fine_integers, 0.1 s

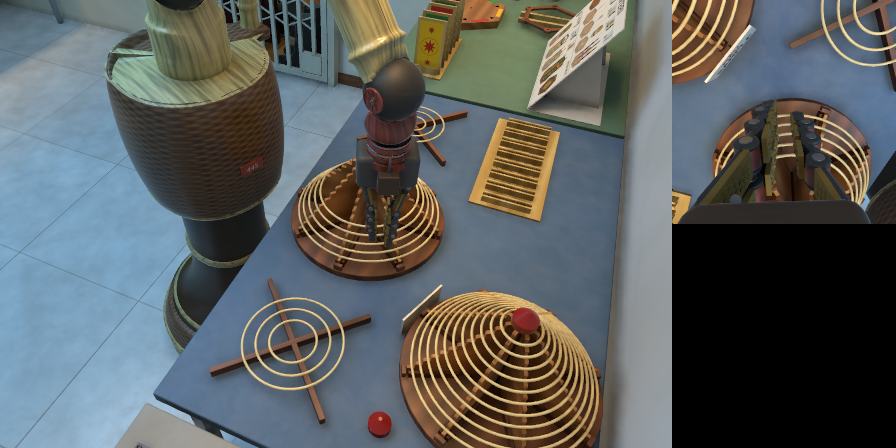R 604 -2 177, 0 0 -100, -68 -73 0, 13. Base. Camera 987 -455 825, -50 46 -73, 68 74 0
60367,-203,17667,-29247,11442,81,1300,0,0,0

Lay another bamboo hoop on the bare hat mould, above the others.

62321,-5089,16307,-29312,11469,-23,1300,1,-2,-1
